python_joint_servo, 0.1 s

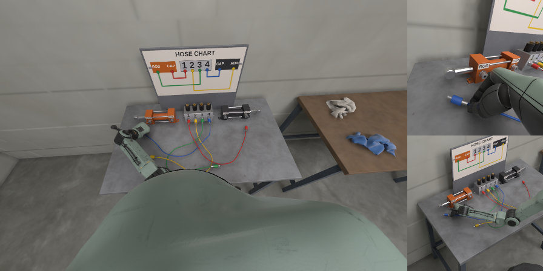R joints -26 29 62 -38 -65 101, 767 209 20, 39 25 -88, 53 -85 0, 0, tips 21 46 150, 22 65 151, 8 52 85, -13 48 75. Torso joints 724. Base. Head -20 57. Camera 95 -24 831, 51 -19 -84, -35 -94 0
arm.servo_j([-0.445, 0.509, 1.088, -0.656, -1.138, 1.763])
arm.gripper.move(0.000)
arm.move_thumb(0.021, 0.046, 0.150)
arm.move_index(0.022, 0.065, 0.151)
arm.move_middle(0.008, 0.052, 0.085)
arm.move_ring(-0.013, 0.048, 0.075)
torso.move(0.724)
base.move(0.000, 0.000, 0.000)
head.move(-0.354, 1.002)

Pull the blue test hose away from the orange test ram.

arm.servo_j([-0.446, 0.442, 1.195, -0.644, -1.172, 1.734])
arm.move_thumb(0.021, 0.065, 0.143)
arm.move_index(0.025, 0.047, 0.144)
arm.move_middle(0.008, 0.052, 0.082)
arm.move_ring(-0.013, 0.048, 0.072)
